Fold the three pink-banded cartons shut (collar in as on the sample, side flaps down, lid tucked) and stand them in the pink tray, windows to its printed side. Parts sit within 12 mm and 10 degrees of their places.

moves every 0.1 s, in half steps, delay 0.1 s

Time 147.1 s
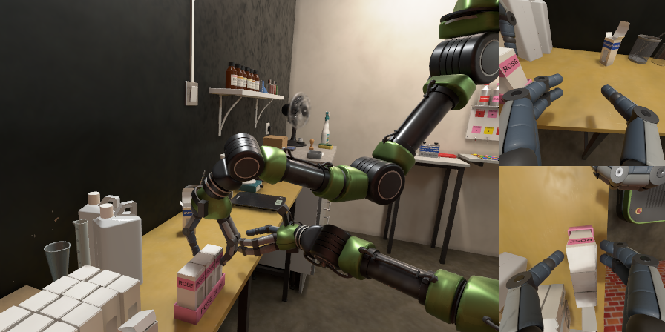C512 R482584397502600500595498468056t500463645i512536647m488536647e578544420 L502590426409526531532500595057t500538645i512464647m488464647e604564328

R501414501
R501426501
R503448500
R503470500
hold
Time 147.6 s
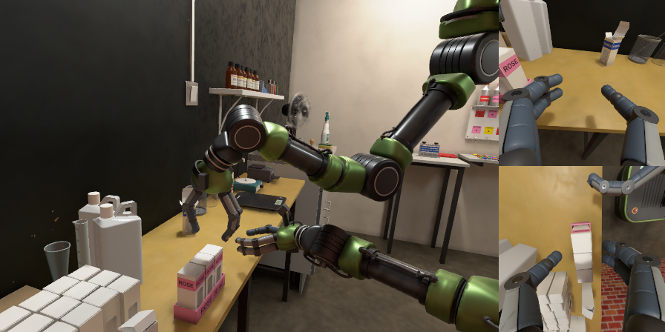C512 R482570397501600500595499468059t500461645i512537647m488537647e575542419 L502590426409526531532500595057t500538645i512464647m488464647e604564328

R503494500
hold
hold
hold
hold
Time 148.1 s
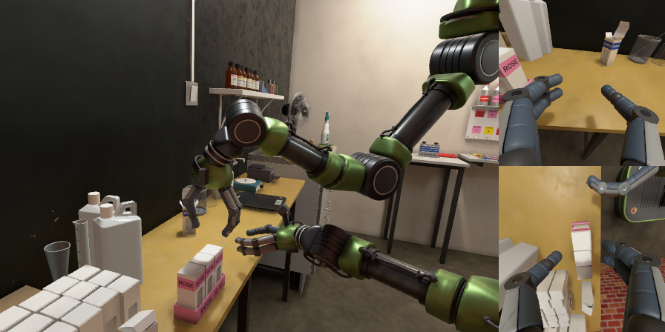C512 R482568397502600500595498468059t500461645i512537647m488537647e575541418 L502590426409526531532500595057t500538645i512464647m488464647e604564328

hold
hold
hold
hold
hold
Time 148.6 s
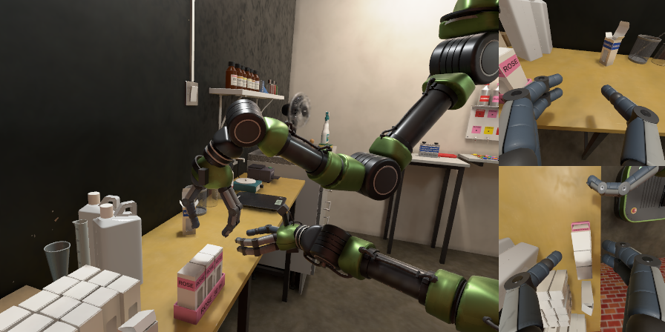C512 R482568397502600500595498468059t500461645i512537647m488537647e575541418 L502590426409526531532500595057t500538645i512464647m488464647e604564328

done
